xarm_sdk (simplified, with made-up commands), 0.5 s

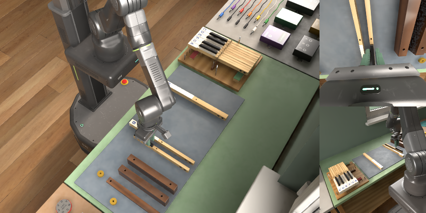R 501 -275 69, 0 0 -100, 0 -100 0, 17. Base. Camera 918 -766 1258, -33 45 -83, 81 59 -1
arm.set_servo_cartesian([500.8, -275.3, 69.3, -179.9, 0.2, 0.1])
arm.set_gripper_position(128)
base.move(0.0, 0.0, 0.0)

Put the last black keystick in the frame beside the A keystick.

arm.set_servo_cartesian([500.9, -274.5, 53.1, -180.0, 0.2, 0.1])
